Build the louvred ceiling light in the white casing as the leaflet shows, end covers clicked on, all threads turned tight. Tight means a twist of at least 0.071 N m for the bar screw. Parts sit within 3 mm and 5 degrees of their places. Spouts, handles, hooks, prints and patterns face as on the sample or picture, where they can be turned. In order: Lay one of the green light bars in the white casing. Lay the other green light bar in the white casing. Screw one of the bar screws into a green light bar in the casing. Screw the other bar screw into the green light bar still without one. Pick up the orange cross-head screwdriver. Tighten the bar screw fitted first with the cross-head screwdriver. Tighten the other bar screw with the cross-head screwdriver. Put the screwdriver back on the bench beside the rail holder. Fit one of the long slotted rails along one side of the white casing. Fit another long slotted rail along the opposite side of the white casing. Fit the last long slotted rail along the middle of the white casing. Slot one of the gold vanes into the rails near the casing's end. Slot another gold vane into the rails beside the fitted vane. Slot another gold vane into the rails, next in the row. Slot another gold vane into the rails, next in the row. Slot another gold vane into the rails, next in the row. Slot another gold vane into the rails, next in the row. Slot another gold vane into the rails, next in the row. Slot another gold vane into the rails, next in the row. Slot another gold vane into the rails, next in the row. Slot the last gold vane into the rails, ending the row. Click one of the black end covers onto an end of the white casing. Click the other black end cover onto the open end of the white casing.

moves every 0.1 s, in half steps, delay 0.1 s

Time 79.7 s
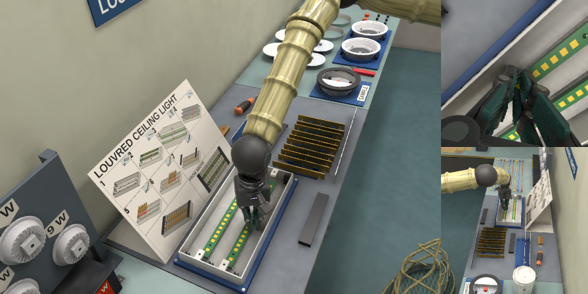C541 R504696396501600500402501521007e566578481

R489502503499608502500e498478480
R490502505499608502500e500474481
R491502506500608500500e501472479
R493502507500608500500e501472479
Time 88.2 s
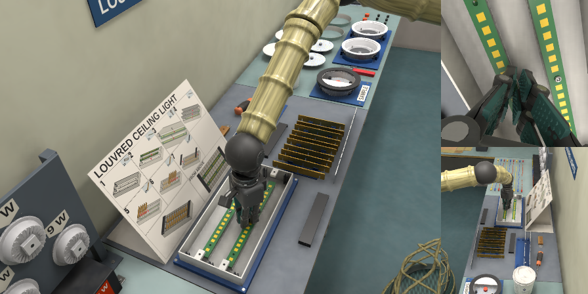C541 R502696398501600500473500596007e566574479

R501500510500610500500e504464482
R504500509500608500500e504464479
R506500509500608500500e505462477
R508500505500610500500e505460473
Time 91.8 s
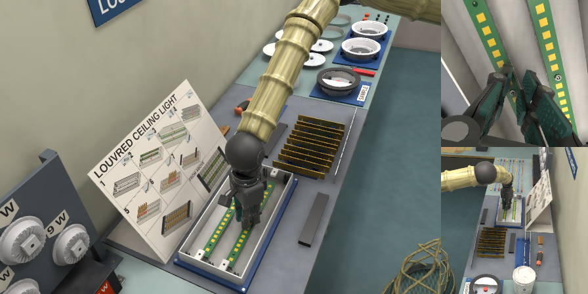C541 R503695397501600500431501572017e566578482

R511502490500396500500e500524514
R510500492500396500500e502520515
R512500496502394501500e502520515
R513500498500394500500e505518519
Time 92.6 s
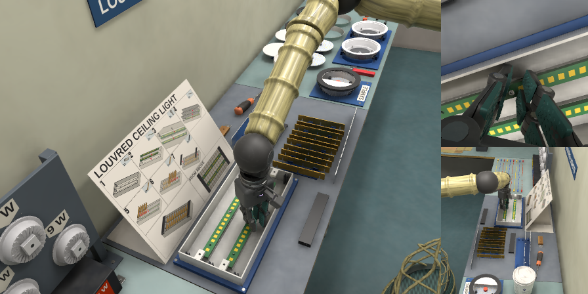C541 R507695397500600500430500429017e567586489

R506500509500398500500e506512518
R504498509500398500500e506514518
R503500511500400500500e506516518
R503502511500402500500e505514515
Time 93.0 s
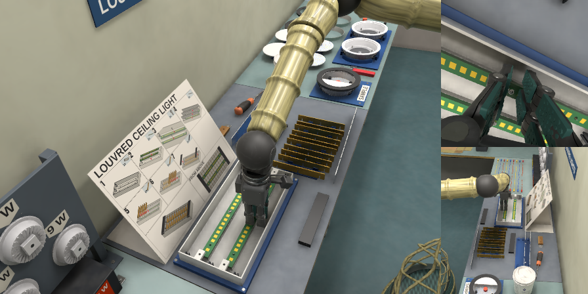C541 R508696399500600500498500400017e569589492

R501500510500408500500e504510512
R499498506500422500500e504508509
R498500503500454500500
R499500502
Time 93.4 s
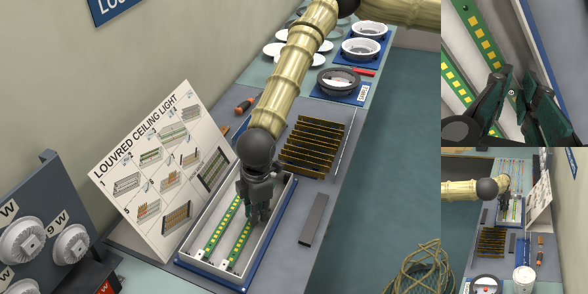C541 R508695401500600499543499410017e569591494

hold
hold
R500502500
R500504500502500501483
R500504500
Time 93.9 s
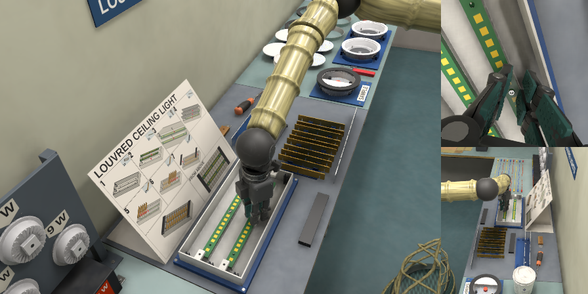C541 R508696401500600500543500410018e569591494

hold
hold
R500500500500504500500
R502500497500528500500e500500500
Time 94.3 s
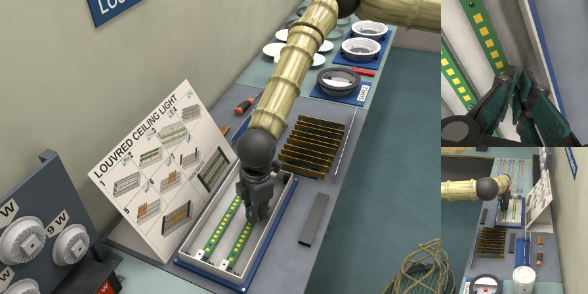C541 R508696401500600500542500409007e569590494

R501500494500556500500
R501500491498580499500e496494491
R500500488499594502500e496494491
R498500487499598502500e496490488
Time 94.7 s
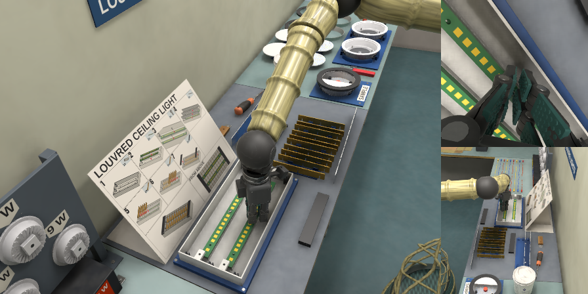C541 R508696399500600500488500401007e568589492

R496500488498600499500e495488485
R495500490498604499500e495490485
R493500489499604502500e494488482
R492500490499602502500e494486482
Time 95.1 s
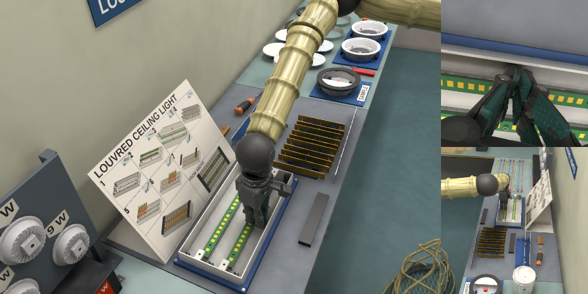C541 R507696397500600500422500438007e567586488

R488500493499602502500e494488482
R489500495500604500500e496486483
R488500497499606502500e495482481
R487500499499608502500e498480485
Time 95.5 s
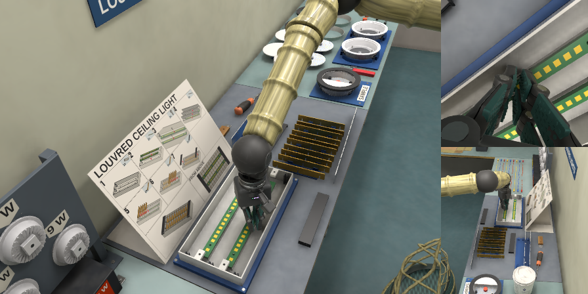C541 R505696396501600500400501501007e566583485

R487500502499608502500e498480485
R488500504499608502500e500478486
R491500506500608500500e500476486
R493500507500608500500e500476486
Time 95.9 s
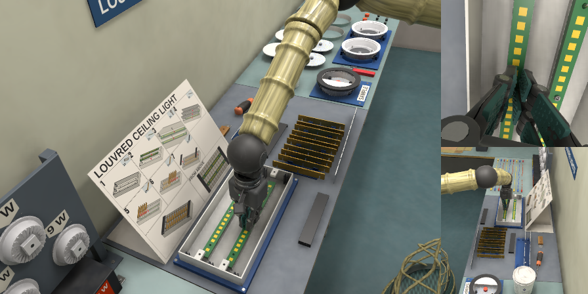C541 R502696397501600500440500580007e566579482

R495500508500608500500e503472488
R496500510500608500500e502472485
R499500509500610500500e503468483
R503500511500610500500e503466483
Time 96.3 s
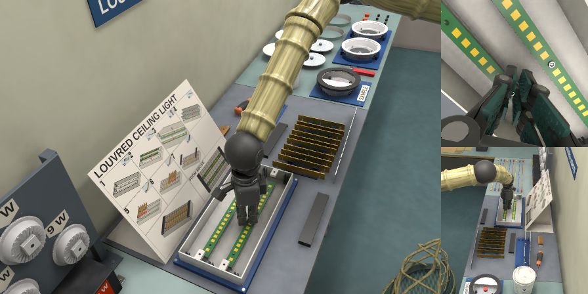C541 R502696400501600500517500598007e566573479

R504500509500608500500e504464482
R507500507500608500500e505462477
R510500506500610500500e505460473
R511500505500610500500e507454466
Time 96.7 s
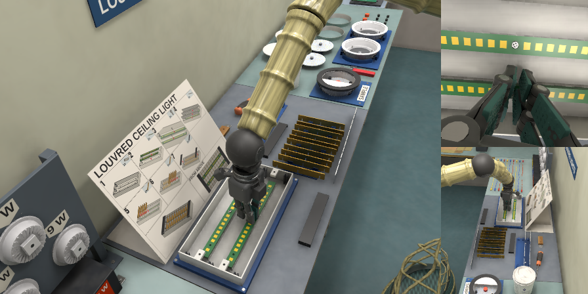C541 R503696402500600500578500563007e567564474

R512500503500610500500e506452459
R512500500500610500500e506456457
R512500500500600500500e506462457
R508500498500574500500e505468461
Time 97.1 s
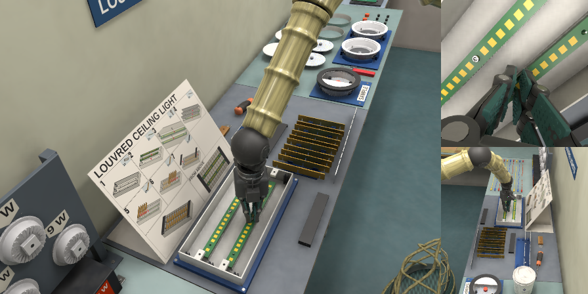C541 R506696402500600500598500479007e569555465

R506500499501546498500e504472460
R503500499498526499500e503478462
R503500499500514500500
hold
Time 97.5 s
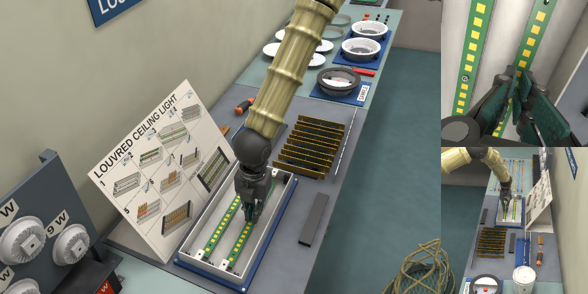C541 R506696402500600500590500456007e569550457

R502500501500502500510
hold
hold
hold
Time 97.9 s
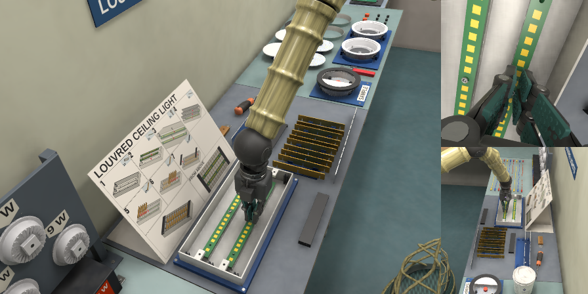C541 R506696402500600500589500455007e570550457

hold
hold
hold
hold
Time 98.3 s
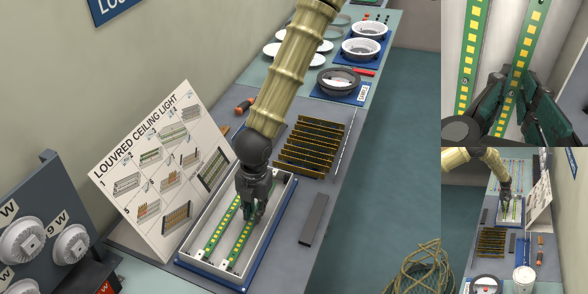C541 R506696402500600500589500455018e570550457

R498486499
R499468502
R501444510
R502432527503500499500e529444499
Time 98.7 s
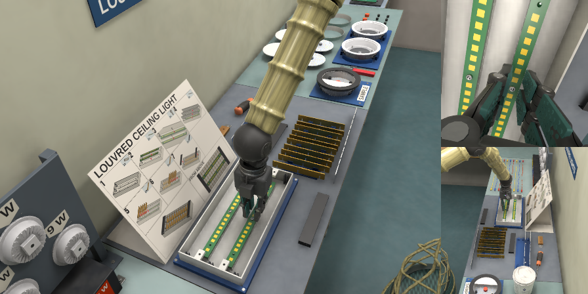C541 R506687404500600500589500455018e572545458

R501452562505502496500e527454510
R501484593508504495500e518480535
R501500609508506495500e515494552
R500502613508506495500e515496552
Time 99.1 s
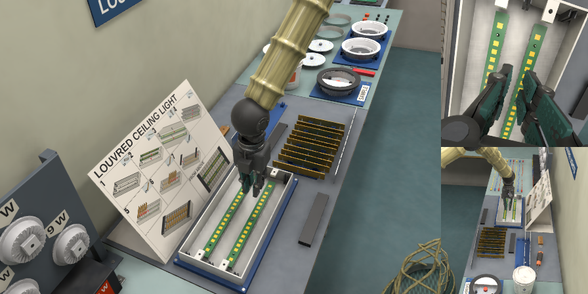C541 R506683421502600504588500453018e577539464

R502500610508506495500e514498549
R503498608508504495500e515498547
R503500613508504495500e516500546
R503500613509506496500e515502544
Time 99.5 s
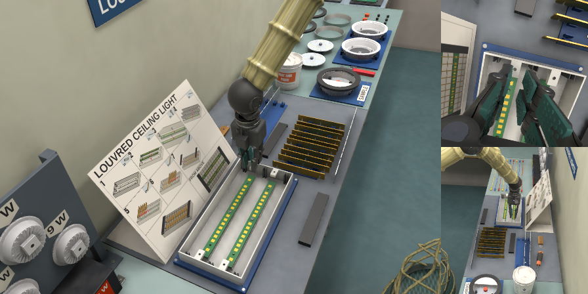C541 R507683449507599510586499449018e580539476

R502500610509506496500e513504543
R501500609508504495500e512506541
R502500607509504494500e512508538
R502500610509506494500e512510538
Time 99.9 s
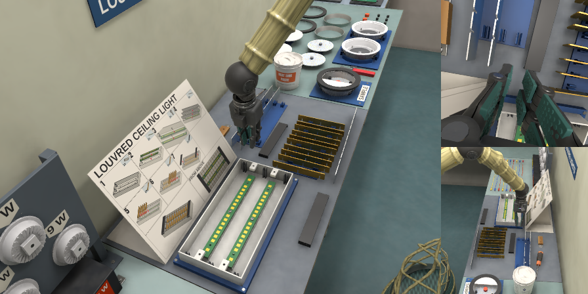C541 R507683470510598515584499446018e584540485

R502500610509506496500e512510538
R501498609509506496500e512512538
R502498610508504495500e511512535
R501500609508504495513e508518533
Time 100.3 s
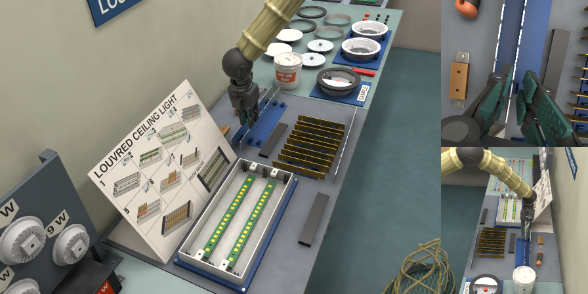C541 R508683494514597520582500443018e586543494

R498500609509506494500e505524534
R492500608508506495526e502528532
R488500606508504495500e499530528
R488502596508504495513e495534523
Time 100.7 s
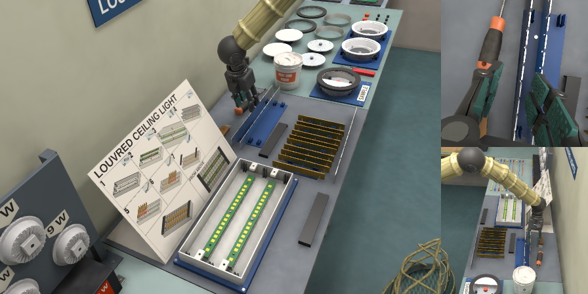C541 R506683518519595524580499440048e587549502

R489502571507502497500e496526514
R491500544506502499500e496516507
R496498518
hold
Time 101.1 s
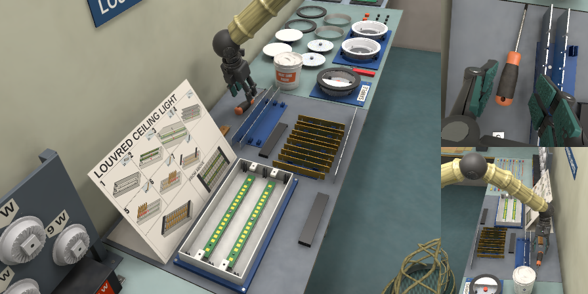C541 R505684529521594526579500438055e586553505

hold
hold
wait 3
R498498496
hold
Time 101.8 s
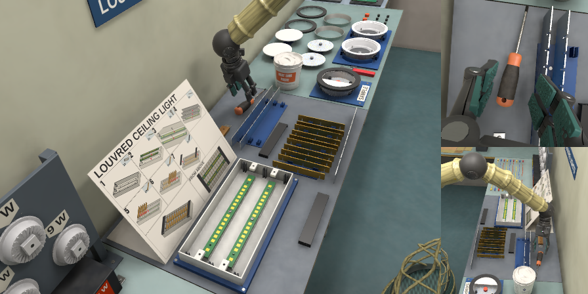C541 R504684529521594527579500438055e586553504

hold
hold
R500510500500498500494
R499524502500496500489
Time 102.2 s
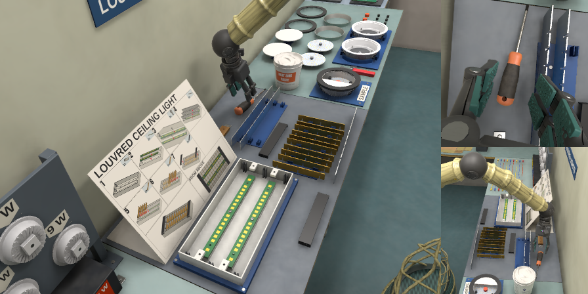C541 R504684529521594527579500438055e586553504

R498538503500496500500
R496544502500496500500
R497544501e488532504
R500538500
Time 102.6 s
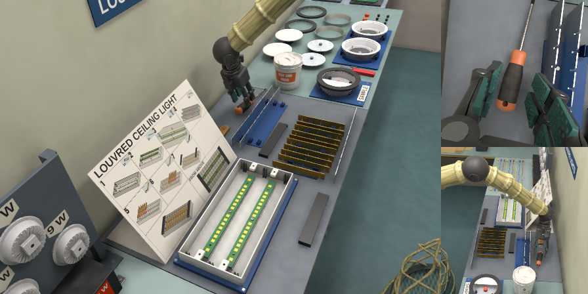C541 R504693529521594528581500441044e583559504

R503532499
R501522498
R499512497
R500504500500500500460
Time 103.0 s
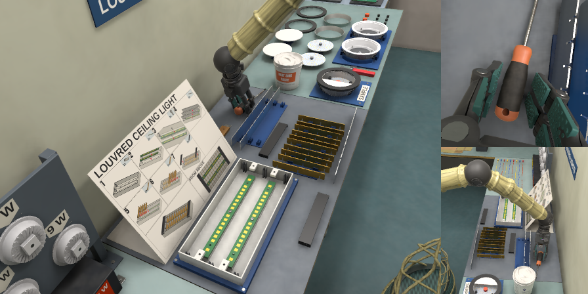C541 R504698529520594527581500441044e582563504

R500500500500500500460
R500498500500500500460
R500500500500500500468
R500498500
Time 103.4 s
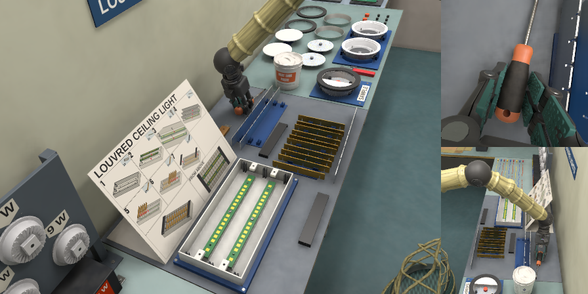C541 R504699529521594527581500441032e582563504

R500486500
R500468500
R501438498e520462503
R502416489498498499500e526450504
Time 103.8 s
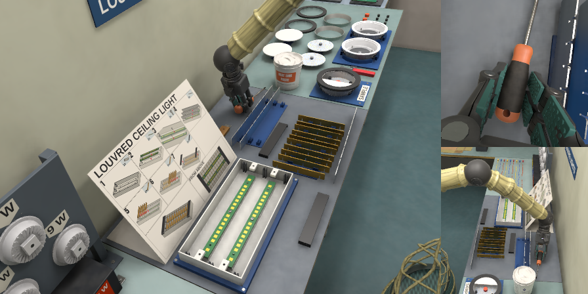C541 R504694530520594527581500441032e584558504

R498416458486494496500e529456511
R495430421473490490500e522476514
R494446404465488488500e517492518
R493454397461486490500e514502523
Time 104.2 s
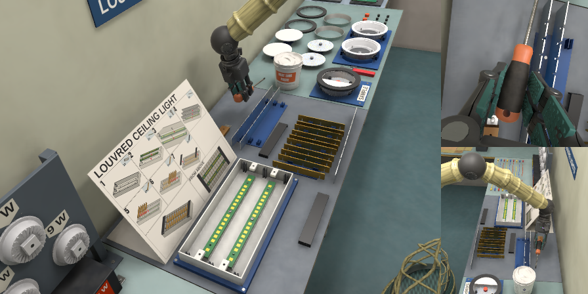C541 R503676516524596513584486447032e589552507

R494456393458486492500e513508525
R495456391457486494500e510514522
R494458393457484497500e509518524
R493460390456484499500e507522523
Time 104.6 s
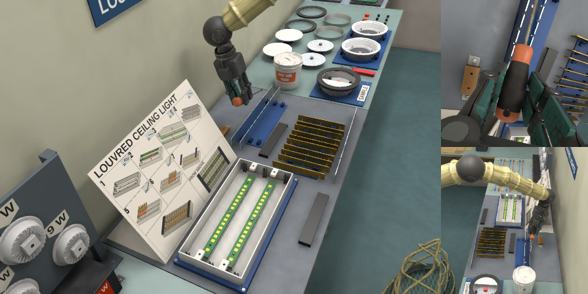C541 R502667493527595486588469464032e592553512

R493460390455486500500e504528524
R493462390456486503500e502532523
R493464390455486508500e502532523
R493462390454486509500e501536522
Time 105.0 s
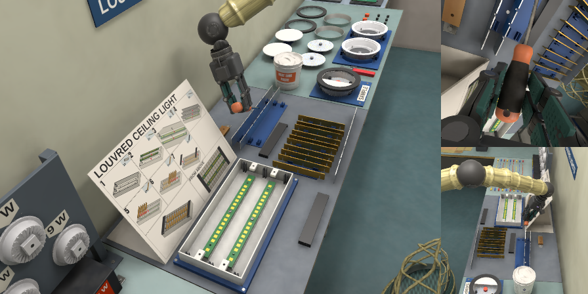C541 R500660472528588463591463483032e592559516

R494464388454488509500e499540521
R492466387455490512500e497544520
R491468389454490516500e496550521
R493468390454492516500e496554518
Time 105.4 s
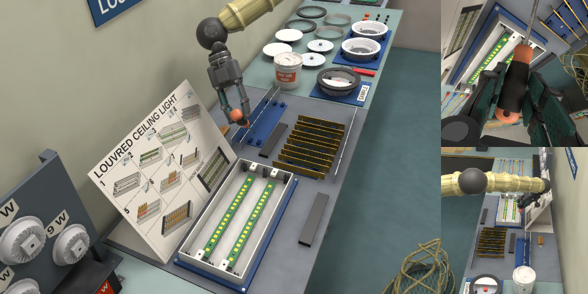C541 R499651445525572436596471505032e592567520

R494470388453494518500e494560517
R492472387454496521500e492562514
R492474387457500523500e490568513
R491484393460502522500
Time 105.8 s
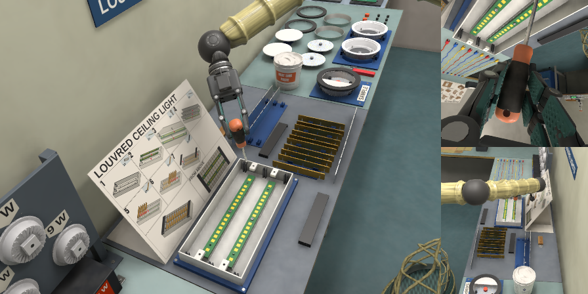C541 R497645424519554418598487514032e590580522

R494522426471502517500
R497560460483502508500
R498560485
R500542496497500501500
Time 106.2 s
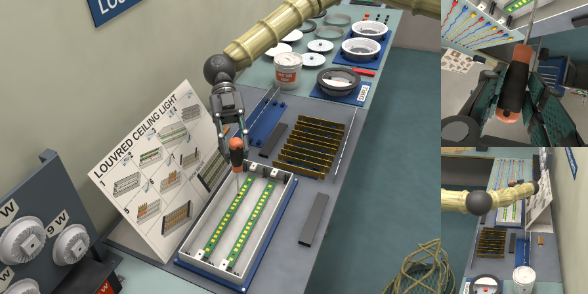C541 R496652410514540410599499515032e587593522

R501518498e499522502
R500506496e500510500
hold
hold
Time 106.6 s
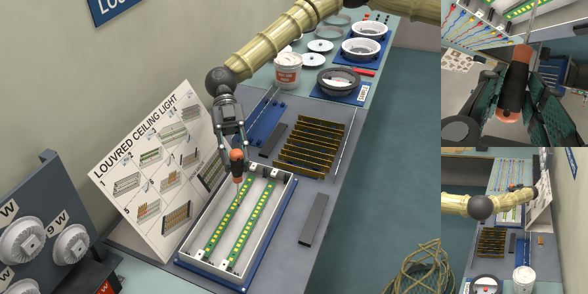C541 R496656410514540409599500515032e587595522

hold
R501500503
R496502502
R486504500
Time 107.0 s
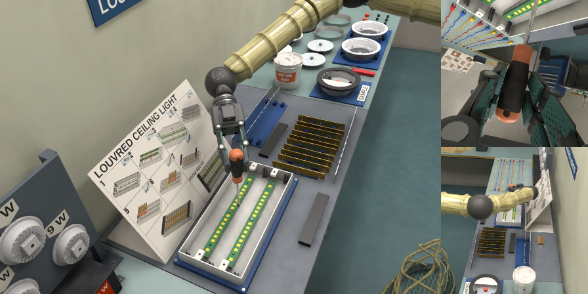C541 R496656410514540409599500515032e587595522

R475506499
R471510498
R478512498499502502500
R490514496
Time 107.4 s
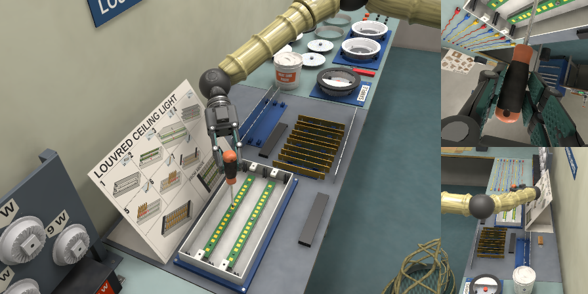C541 R490658410513540409599500514032e583597518

R499512494
R500512496
R501510498500506500500
R501512498500516500500
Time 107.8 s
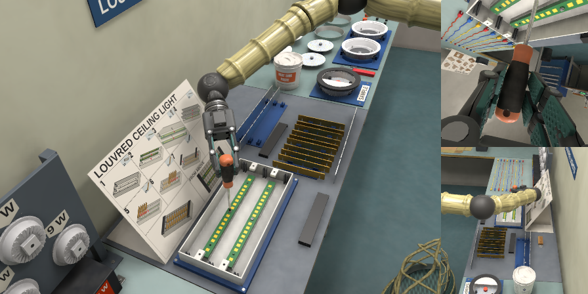C541 R490659409512539409599500513032e584598519

R503512499500526500500e525500532
R504510498500532500500e532498539
R504510498501536498500e533492537
R504508498501536498500e533488534
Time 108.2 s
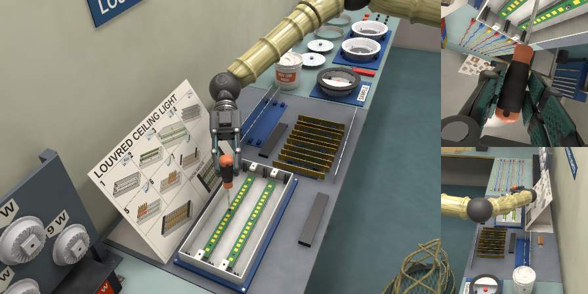C541 R491660409490539408599501489032e590597526

R504508498501536498500e529490530
R503508499500538496500
R502508501500540496500
R503508499500540496500
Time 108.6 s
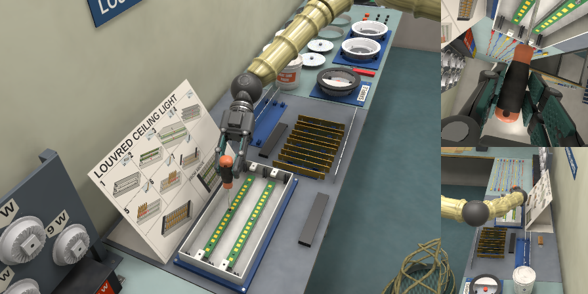C541 R491660409469539413594501467032e596595532

R503508499500540496500
R504508498500542496500
R504508498500542496500
R501508498500540496500
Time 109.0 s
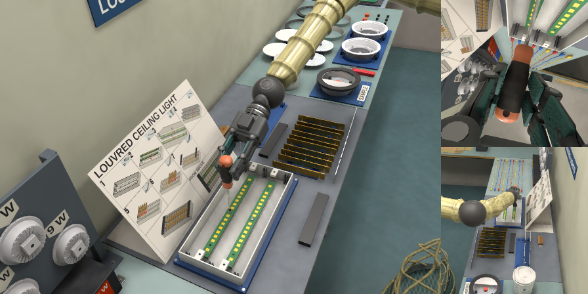C541 R492660408445538425581502442032e599591534

R501508498499538494500
R501508498499540494500
R502508497498540496500
R502508497498540496500
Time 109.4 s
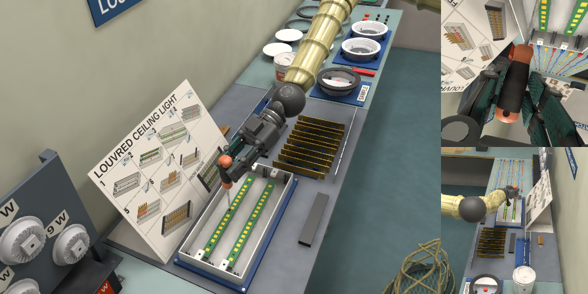C541 R492660408427539443562501422032e596587531

R501508498498540496500e473494471
R501508498498542496500e467496463
R499508497497542498500e463502461
R499508497497542498500e462508460
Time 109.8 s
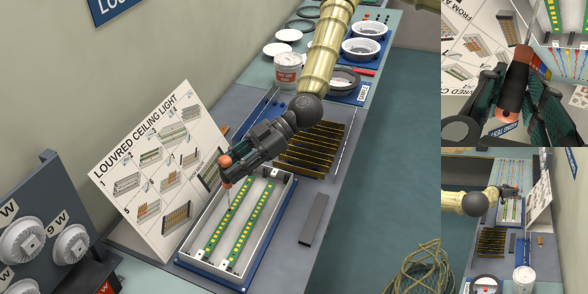C541 R492660407415539465539502408032e590585524

R498508499495542497500
R499510497497542498500
R499510497496542500500
R498510496496542500500
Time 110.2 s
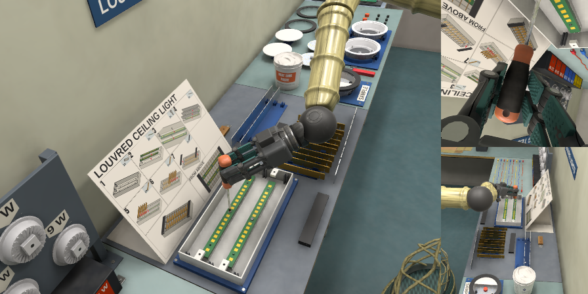C541 R493660407409540489513502401032e582587515

R497510498496544500500
R496510495496546500500
R496510495496546500500
R497510498496544502500
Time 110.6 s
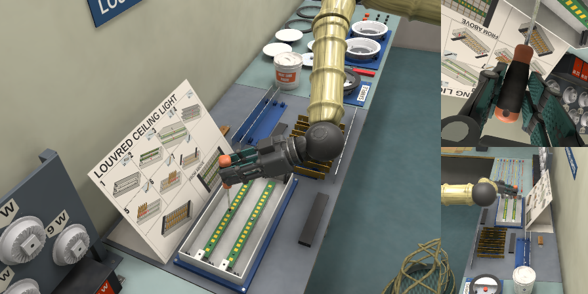C541 R492660406410540515484502401032e574590503

R497510498496540502500
R496510500496536502500
R497510501496528502500
hold
